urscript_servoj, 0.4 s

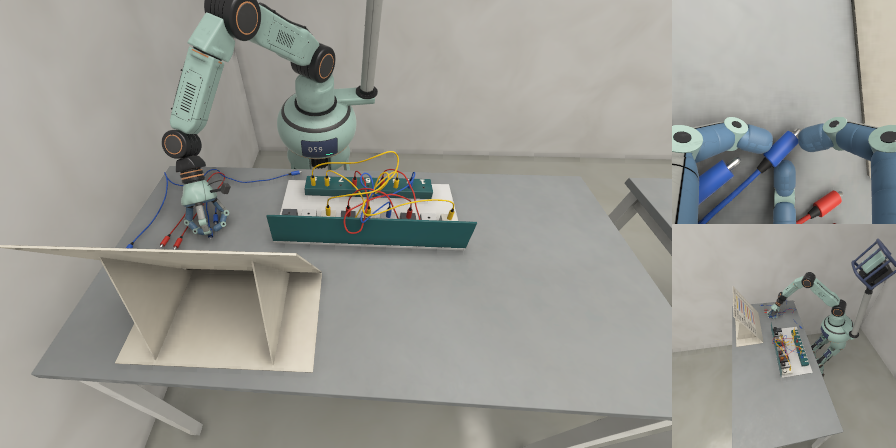R joints 43 43 93 72 37 -55, 513 -340 8, 57 13 -81, 59 -75 30, 24, tips 0 -19 131, 18 11 132, -18 11 132. Torso joints 255. Base. Camera 1130 -37 688, -67 6 -74, 11 99 -2
servoj([0.7513, 0.7504, 1.6301, 1.2491, 0.6462, -0.9592])
rq_move(211)
set_thumb([0.000, -0.019, 0.131])
set_index([0.018, 0.011, 0.132])
set_middle([-0.018, 0.011, 0.132])
set_torso([0.255])
set_base([0.000, 0.000, 0.0000])

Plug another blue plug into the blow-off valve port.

servoj([0.7505, 0.7606, 1.6293, 1.2684, 0.6391, -0.9851])
rq_move(224)
set_thumb([0.000, -0.016, 0.133])
set_index([0.014, 0.008, 0.132])
set_middle([-0.015, 0.008, 0.132])
set_base([0.000, 0.000, -0.0002])
